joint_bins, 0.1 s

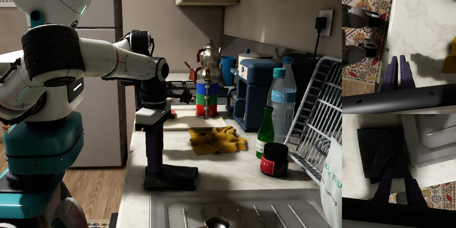R joints 129 48 -122 119 -68 74 85, 388 -198 70, 1 5 -100, -40 -92 -5, 28. L joints 109 27 -86 115 110 -94 19, 344 65 121, 0 0 -100, 94 34 0, 6. Torso joints 335. Base. Camera 389 -973 446, 5 96 -29, 100 -5 0

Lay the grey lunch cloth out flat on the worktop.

127 132 129 130 127 128 117 50 128 128 128 128 128 128 128 16 128 128 128 128
